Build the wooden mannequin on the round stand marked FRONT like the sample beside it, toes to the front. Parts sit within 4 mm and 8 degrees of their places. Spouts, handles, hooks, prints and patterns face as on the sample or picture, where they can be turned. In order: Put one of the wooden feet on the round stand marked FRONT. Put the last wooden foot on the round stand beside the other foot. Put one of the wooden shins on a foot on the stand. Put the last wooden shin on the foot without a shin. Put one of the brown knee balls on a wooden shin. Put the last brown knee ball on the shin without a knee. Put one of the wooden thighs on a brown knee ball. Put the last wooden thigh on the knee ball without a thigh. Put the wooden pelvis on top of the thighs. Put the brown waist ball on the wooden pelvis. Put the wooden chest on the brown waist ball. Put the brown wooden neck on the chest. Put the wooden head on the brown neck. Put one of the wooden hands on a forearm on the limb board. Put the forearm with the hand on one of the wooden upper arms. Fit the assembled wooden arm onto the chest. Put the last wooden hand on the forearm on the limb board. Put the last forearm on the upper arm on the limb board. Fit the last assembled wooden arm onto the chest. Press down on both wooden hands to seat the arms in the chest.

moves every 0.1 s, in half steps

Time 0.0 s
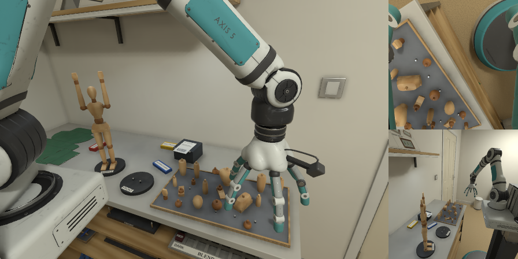C524 R539586343500600500404500527158t500410647i585472647m553573647r447573647l415472647e460460330

R498498501
R492502508t500504500i496501500m498497500r502497500l504501500
R483508519t500507500i493502500m496494500r504494500l507502500
R469514538500504500500t500510500i491503500m494492500r506492500l509503500
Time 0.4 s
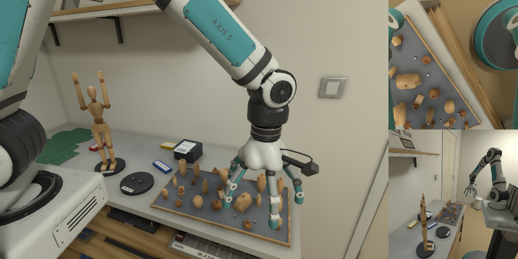C524 R537587346500600500404500527153t500415647i580474647m550568647r450568647l420474647e460460331

R455520554500512500500t500510500i490503500m494491500r506491500l510503500
R446526567500520500500t500509500i490504500m494491500r506491500l510503500
R441530572500524500500t500506500i490504500m494491500r506491500l510504500
R438530575500528500500t500505500i490504500m493491500r507491500l510504500
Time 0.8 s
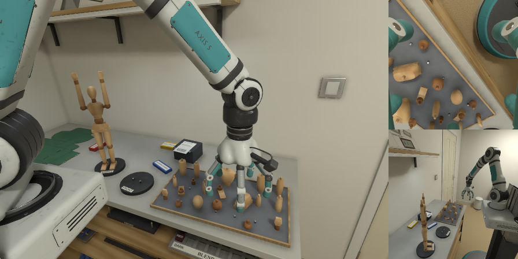C524 R526593360500600499409500541129t500426647i568478647m542558647r458558647l432478647e457460336

R438530575502532499500t500505500i490503500m493491500r507491500l510504500
R439530573502534499500t500507500i489503500m493491500r507491500l510503500
R439530573502534499500t500508500i489503500m493491500r507491500l511503500
R439530573500532500500t500508500i489503500m493491500r507491500l511503500
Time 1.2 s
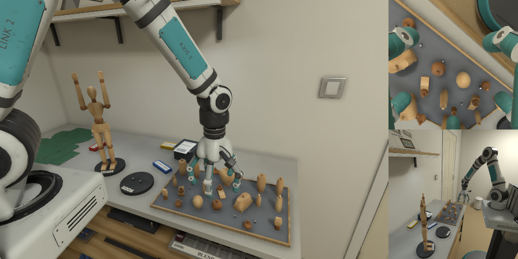C524 R513600377501600500422501562105t500434647i556482647m534547647r466547647l444482647e455460343

R440530575501530502500t500508500i489504500m493491500r507491500l511503500
R443530572502528501500t500509500i489504500m493490500r507491500l511504500
R446528567502524499500t500509500i489504500m493490500r507490500l511504500
R454522557502516499500t500509500i489504500m493490500r507490500l511504500
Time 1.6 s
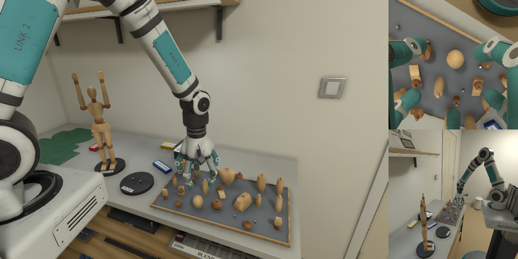C524 R501606392501600500435501576081t500445647i544486647m526536647r474537647l456486647e454462352

R466516541t500509500i488504500m493490500r507490500l512504500
R481508522t500510500i488504500m493490500r507490500l512504500
R491502507t500511500i488504500m493490500r507490500l512504500
Rt500512499i488503499m493490499r507490499l512504499
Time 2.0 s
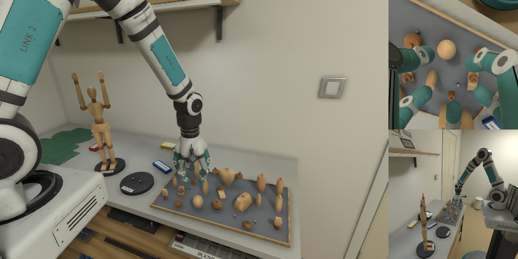C524 R497608396500600500436500577054t500457647i530491647m518525647r482525647l470490647e453463355

R499498498t500512499i494502499m496495499r504495499l506502499
Rt500512500i494502500m497496500r503496500l506502500
Rt500511500i497501500l503501500
Rt500503500i498500499m499498499r501498499l502500499
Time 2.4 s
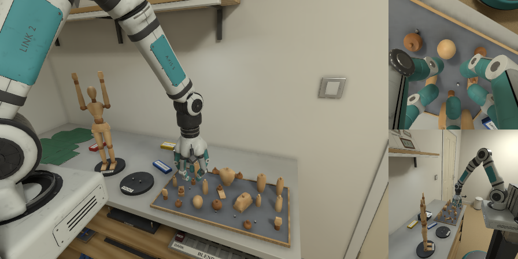C524 R497608396500600500436500577037t500471647i524492647m515520647r485520647l476492647e453463355

R499496496t500509496i485505493m491487493r509487493l515505493
Rt500502500i499500500m500499500r500499500l501500500
Rt500503500i502500501
Rt500501502m504506503
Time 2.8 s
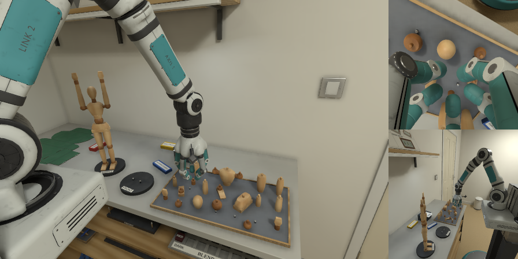C524 R497608396500600500436500577030t500475646i520493646m513517646r487518646l480493646e453463355

Rt500507497i491503495m494493495r506492495l509503495
R498502501t500500501i501499500m501501500r500501500l498500500
R492512508t500499501i502499501r499502501
R485522519500504500500m504505503
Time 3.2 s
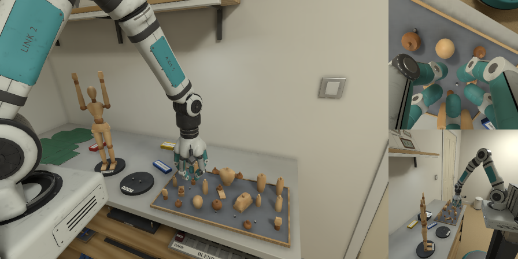C524 R496610397500600500436500577029t500476646i520493645m513517646r487517646l479494645e453464356

R480530526500516500500l497499502
R479532531500528500500
R480530526500534500500
R483524521500536500500
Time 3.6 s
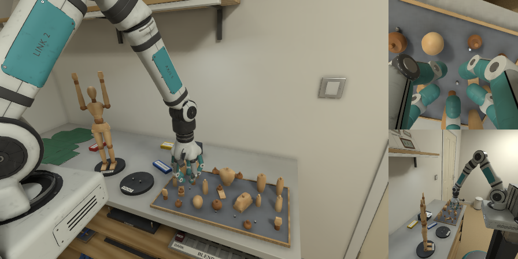C524 R492617404500600500453500588032t500476647i522493646m514519647r486519647l477493647e455468363

R485520519500536500500
R485522519500536500500
R485522519502536499500
R485522519502536499500
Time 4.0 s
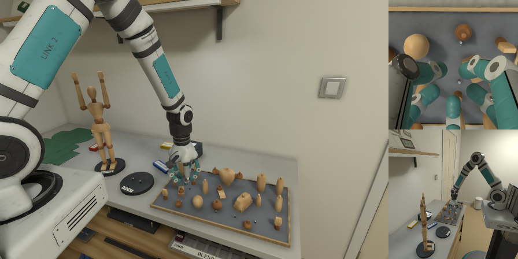C524 R489621408500600500479500598032t500476647i522493646m514519647r486519647l477493647e455471368

R485522519500536500500
R485524521500536500500
R482526526500534500500
R480528526500530500500
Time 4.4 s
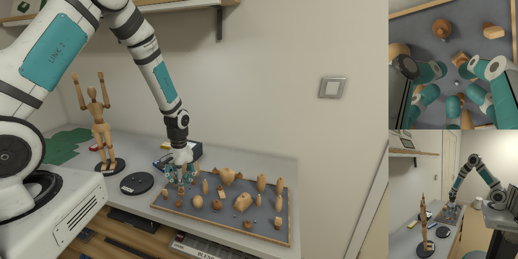C524 R485627413500600499504501600032t500476647i522493646m514519647r486519647l477493647e456475373

R482526524502518499500
R486520516
R492510508
hold
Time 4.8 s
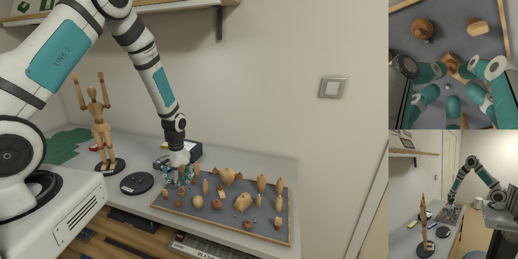C524 R483631417500600500510500600032t500476647i522493646m514519647r486519647l477493647e455478377

hold
R501498498
R503502495500502500500
R505508495
R505514495
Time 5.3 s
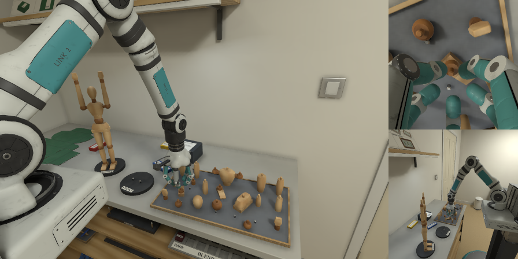C524 R483632416500600500510500599032t500476647i522493646m514519647r486519647l477493647e456479378

R505520496
R501528498
R499534498
R499530498
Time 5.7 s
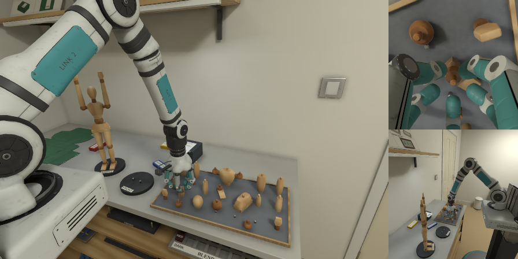C524 R484637416500600500510500599032t500476647i522493646m514519647r486519647l477493647e458483380

R499522498
hold
R499502498
hold
hold
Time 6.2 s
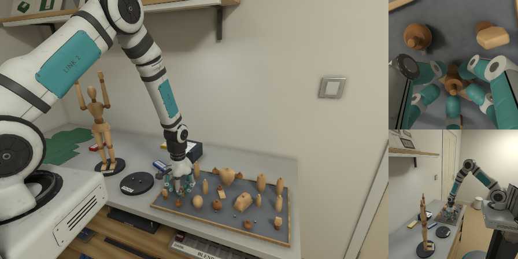C524 R484641416500600500510500599032t500476647i522493646m514519647r486519647l477493647e459485382

Rt500502500i499500501m499499500r501498500l502500500
Rt500506500i496501501m497496500r503496500l505501500
Ri496502500
Rt500506500i494502500m497496500r503495500l505502500
Rt500506500i494502500m497496500r503495500l506502500
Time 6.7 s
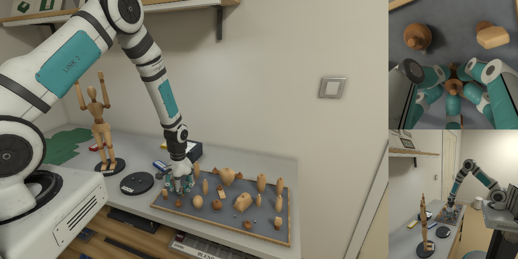C524 R484641416500600500510500599022t500481647i519494647m512515647r489515647l482494647e459485382

Rt500506500i495502500m497496500r503495500l505502500
Rt500506500i494502500m496496500r504495500l506502500
Rt500503498i496501498m498497498r503497498l504501498
Rt500507495i490503494m494492494r506492494l509503494
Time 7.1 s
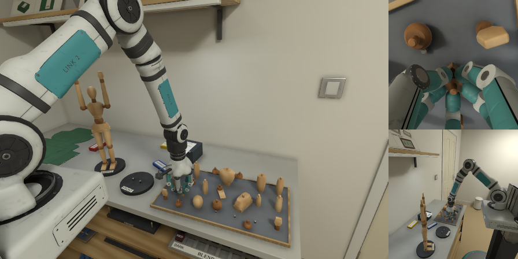C524 R484641416500600500510500599017t500485648i516495648m510514648r490513649l485495648e459485382

R499500498t500511493i485505490m491488491r510487490l514505491
Rt500512493i483505489m490487490r511486489l516505490
R499492498i484505490m491487491r510486490l515505491
R499484498
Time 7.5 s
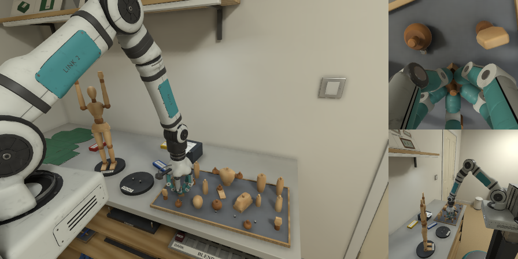C524 R484641416500600500510500599015t500485647i514495647m509513646r491512647l486495647e459485381

R499478498i485505491
R499478498
R499486498
hold
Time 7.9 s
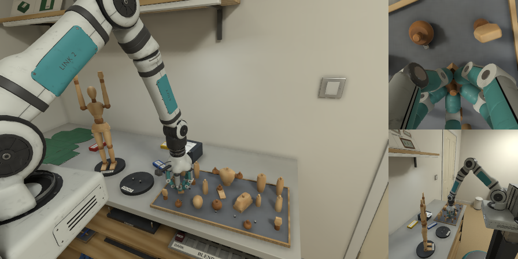C524 R484637416500600500510500599015t500485647i514495647m509513646r491512647l486495647e458482380

R499498498
hold
R499494498
R499480498
R499466498500498500500
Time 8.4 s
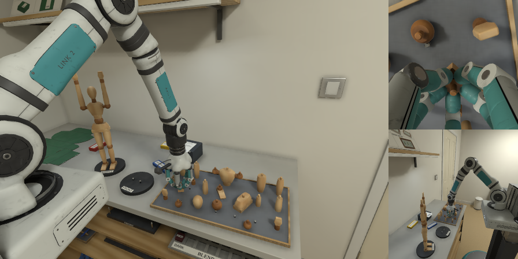C524 R484634416500600500510500599015t500485647i514495647m509513646r491512647l486495647e457481379

R498454499500486500500
R494450500500470500500
R491454505500462500500
R485462506501462502500
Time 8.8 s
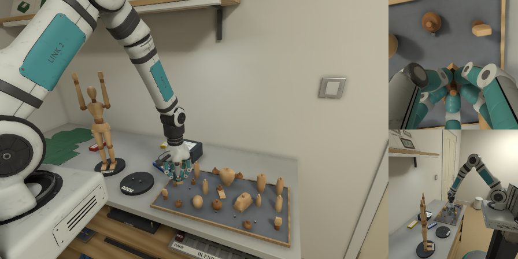C524 R483626416500600500492500600015t500485647i514495647m509513646r491512647l486495647e453475374

R477472508501462502500
R472482510500462500500
R470490511500462500500
R470496511500462500500
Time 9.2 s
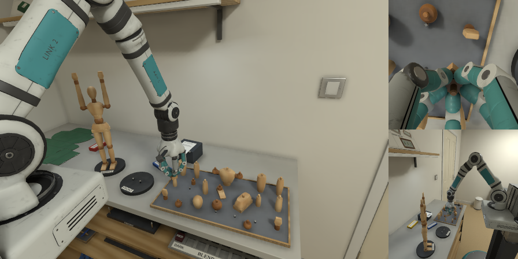C524 R476621419500600500461500592015t500485647i514495647m509513646r491512647l486495647e449472374

R472498510500462500500
R472500510500462500500
R472500510500460500500
R474500509500460500500
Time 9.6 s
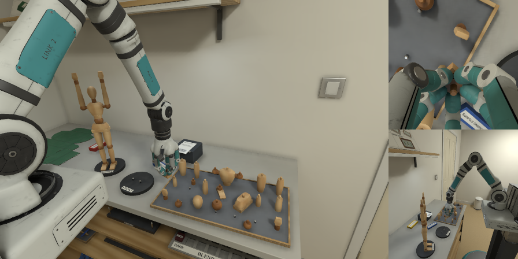C524 R470622422500600500436501577015t500485647i514495647m509513646r491512647l486495647e446472375

R474500511501462502500
R474502509501462502500
R475502509500462500500
R475502509500462500500
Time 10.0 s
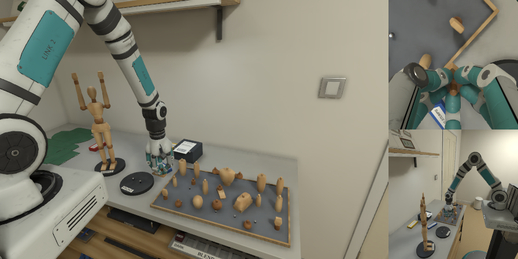C524 R465622424500600499417500556015t500485647i514495647m509513646r491512647l486495647e443472377

R475500509500462500500
R474500509502462499500
R475502509502462501500
R475502509501462502500
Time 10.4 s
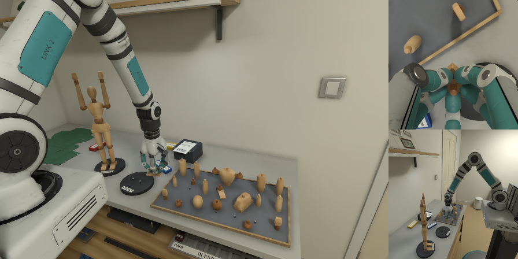C524 R459623426500600500405500531015t500485647i514495647m509513646r491512647l486495647e440472378

R475502509500462500500
R475502509500460500500
R474502509500460500500
R475502509500462500500
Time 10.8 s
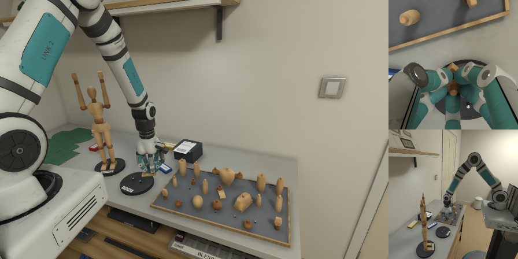C524 R454624429500600500400500505015t500485647i514495647m509513646r491512647l486495647e438473380

R474502509500462500500
R474502509501462502500
R474502509501462502500
R474502509500462500500
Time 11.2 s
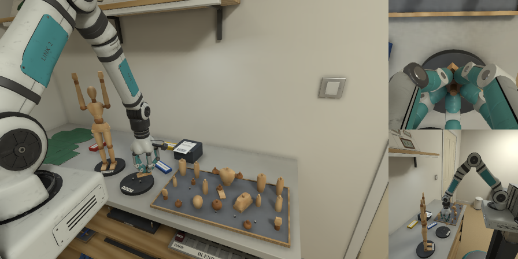C524 R448624431500600500403500477015t500485647i514495647m509513646r491512647l486495647e435474382

R472502510500462500500
R472502510502462499500
R472502512502462501500
R470502512501462502500
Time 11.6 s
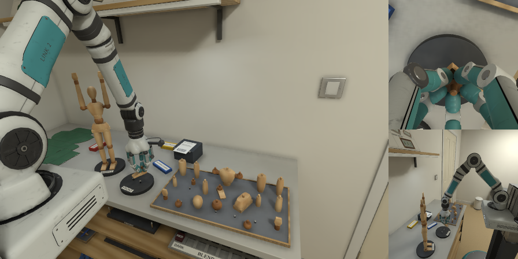C524 R442625434500600500413500451015t500485647i514495647m509513646r491512647l486495647e431474384

R468504513500462500500
R464504512500462500500
R460504513500462500500
R459504516500466500500
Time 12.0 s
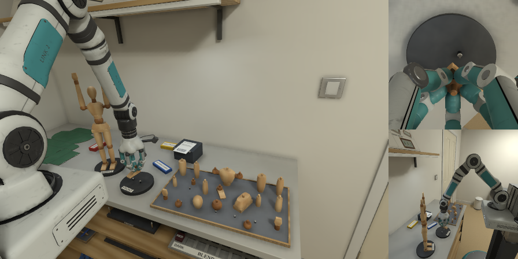C524 R433627437500600500433500426015t500485647i514495647m509513646r491512647l486495647e427476386

R463504515501478502500
R470502512501490502500
R483500507
hold
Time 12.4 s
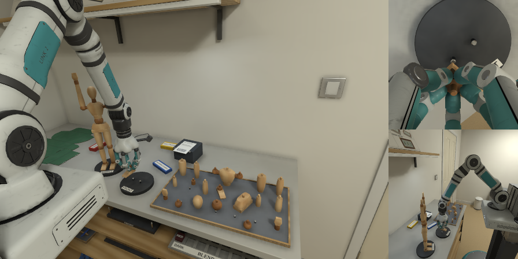C524 R428627440500600500439500421015t500485647i514495647m509513646r491512647l486495647e424477388

hold
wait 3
R503498497
Rm492488492r510485489l515504491
hold
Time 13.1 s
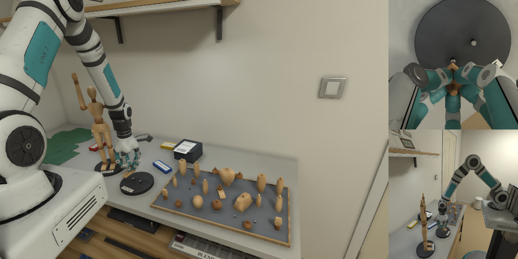C524 R428627440500600500438500421015t500485647i514495647m509513646r491512647l486495647e424477388

hold
R502512499502500499500
R504526499504500501500
R504534499
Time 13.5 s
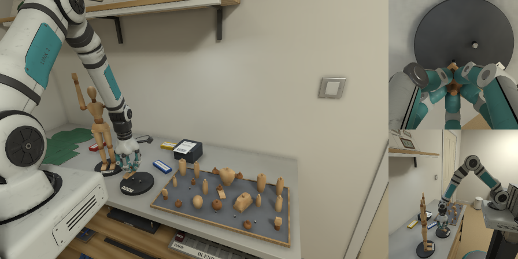C524 R428629440500600501438500421015t500485647i515495647m509513646r491512647l486495647e424479389

R502530499502502501500
R501522498
R501514496502500499500
R501510496
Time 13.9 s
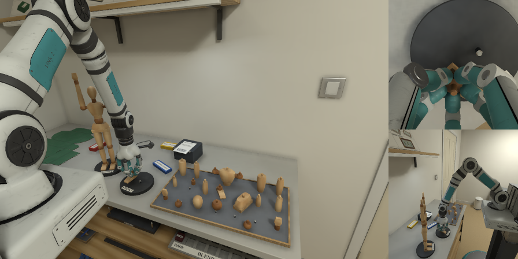C524 R428635440499600502438501422015t500485647i515495647m509513646r491512647l486495647e425482392

R501508498
R502506499
R502506499
R502506499
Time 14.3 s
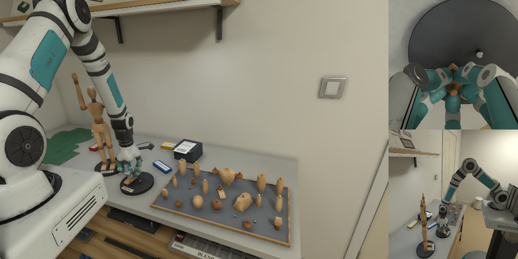C524 R428637440499600502438501422014t500485647i515495647m509513646r491512647l486495647e425483393

hold
hold
R501510498
R501516496
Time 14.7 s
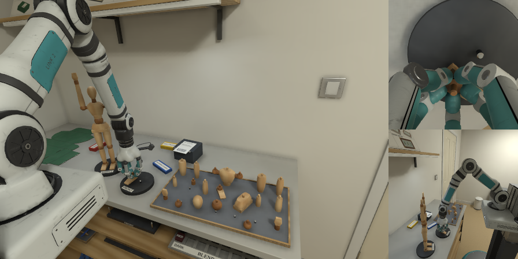C524 R428638440499600502438501422014t500485647i515495647m509513646r491512646l486495646e425484393

R500518494
R500520494
Ri485504491r510487490l514505491
hold
